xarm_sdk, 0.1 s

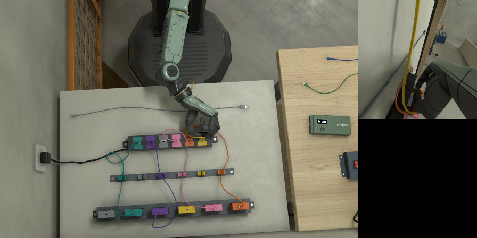R 617 48 891, 93 -4 -38, 6 100 4, 1, tips 20 40 130, 24 68 132, 8 54 76, -14 52 67. Base. Camera 818 -55 2269, -20 1 -98, 5 100 0
arm.set_servo_cartesian([616.8, 47.5, 891.3, 173.9, 67.7, 171.0])
arm.set_gripper_position(10)
arm.move_thumb(20.3, 40.2, 129.9)
arm.move_index(24.3, 67.6, 132.1)
arm.move_middle(8.4, 53.8, 75.6)
arm.move_ring(-13.8, 51.9, 67.4)
base.move(0.0, 0.0, 0.0)

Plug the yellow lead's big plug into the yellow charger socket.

arm.set_servo_cartesian([617.2, 46.6, 890.1, 169.4, 66.9, 166.9])
arm.set_gripper_position(0)
arm.move_thumb(23.1, 51.7, 124.4)
arm.move_index(26.3, 57.1, 126.1)
arm.move_middle(8.3, 53.8, 75.4)
arm.move_ring(-13.8, 51.9, 67.3)
